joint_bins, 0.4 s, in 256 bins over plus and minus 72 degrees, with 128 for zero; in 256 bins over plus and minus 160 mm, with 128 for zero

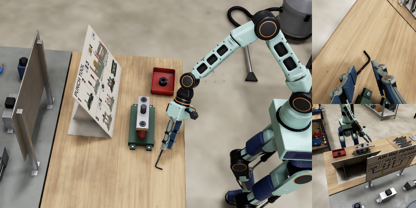R joints 30 39 35 107 31 29 12, 573 134 980, 24 56 -79, 59 56 58, 34. Torso joints 397. Base. Camera 739 1086 2410, -6 -63 -77, -100 0 8

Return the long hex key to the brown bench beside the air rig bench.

119 123 127 126 104 126 106 63 128 128 128 128
